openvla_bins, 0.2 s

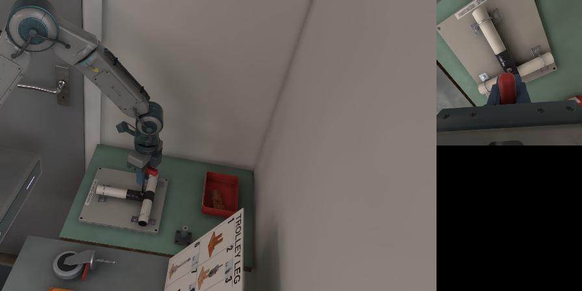R -222 95 1270, -19 74 64, 42 -53 74, 17. Base. Camera 1041, 19 -74 -65

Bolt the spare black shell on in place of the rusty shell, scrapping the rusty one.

128 129 127 145 65 73 1 128 128 128
